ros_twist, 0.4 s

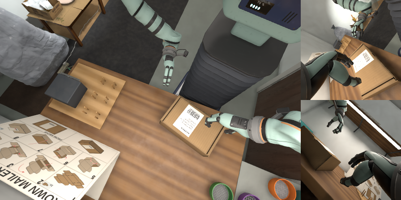R 354 -185 77, 71 29 -64, 60 25 77, 44, tips 12 11 105, 18 68 105, 4 68 106. L 446 62 172, 11 1 -99, -8 100 0, 43, tips 12 -12 105, 18 -67 105, 3 -67 105. Base. Camera 633 -72 662, -27 -20 -94, -56 83 -2

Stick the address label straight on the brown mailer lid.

right_twist: {linear: {x: -0.001, y: -0.001, z: 0.000}, angular: {x: 0.00, y: 0.00, z: 0.00}}
right_gripper: {position: 0.045}
right_thumb: {thumb_x: 0.000, thumb_y: 0.000, thumb_z: 0.000}
right_index: {index_x: 0.000, index_y: 0.000, index_z: 0.000}
right_middle: {middle_x: 0.000, middle_y: 0.000, middle_z: 0.000}
left_twist: {linear: {x: 0.109, y: -0.158, z: -0.136}, angular: {x: 0.00, y: 0.00, z: 0.00}}
left_gripper: {position: 0.036}
left_thumb: {thumb_x: 0.003, thumb_y: 0.000, thumb_z: 0.000}
left_index: {index_x: 0.000, index_y: 0.003, index_z: 0.000}
left_middle: {middle_x: 0.000, middle_y: 0.004, middle_z: 0.000}
cmd_vel: {linear: {x: 0.000, y: 0.000}, angular: {z: 0.000}}
